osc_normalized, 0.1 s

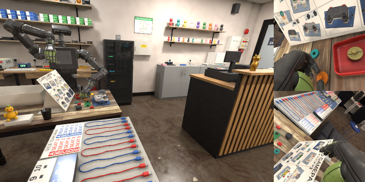R 424 -44 1106, 0 0 -100, 100 0 0, 96, tips 15 -12 123, 21 106 124, 4 106 125, -13 107 122, -28 104 102. L 514 174 752, 0 1 -100, -46 89 1, 7, tips 17 -31 106, 18 -63 108, 6 -43 74, -10 -40 66, -21 -39 60. Base. Camera 1747 137 1244, -86 40 -32, 41 91 4

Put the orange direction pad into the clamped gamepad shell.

[0.000, 0.000, 0.000, 0.000, 0.000, 0.000, -1.00, 0.000, 0.000, 0.000, 0.000, 0.000, 0.000, 0.000, 0.000, 0.000, 0.000, 0.000, 0.000, 0.000, 0.000, 0.000, 0.000, 0.001, -0.006, 0.000, 0.000, 0.000, 0.86, 0.000, 0.000, 0.000, 0.000, 0.000, 0.000, 0.000, 0.000, 0.000, 0.000, 0.000, 0.000, 0.000, 0.000, 0.000, 0.000, 0.000, 0.000]
